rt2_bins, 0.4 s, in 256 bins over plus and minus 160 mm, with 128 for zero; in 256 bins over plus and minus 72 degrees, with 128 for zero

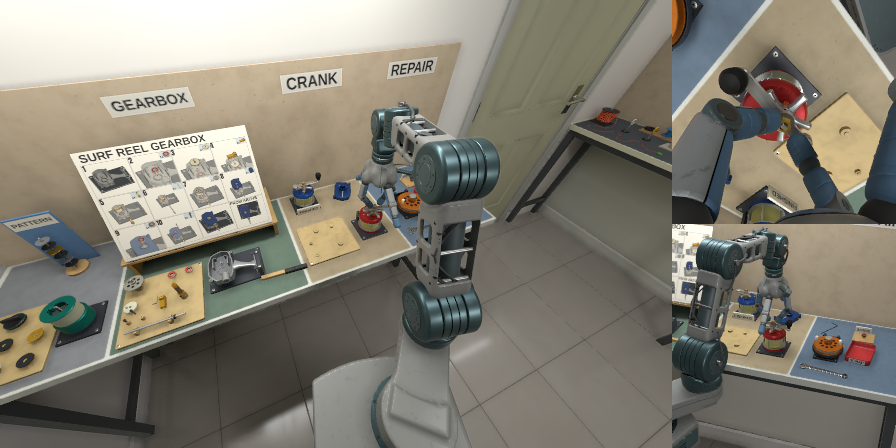R 604 -40 137, 0 0 -100, -29 96 0, 15, tips 0 -17 157, 124 0 138, 0 17 158, -124 0 138. Camera 20 154 667, 68 -8 -72, -11 -99 0

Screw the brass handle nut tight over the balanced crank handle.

0 128 128 127 128 127 180 232 128 128 128 128 128 128 128 128 128 128 128 128
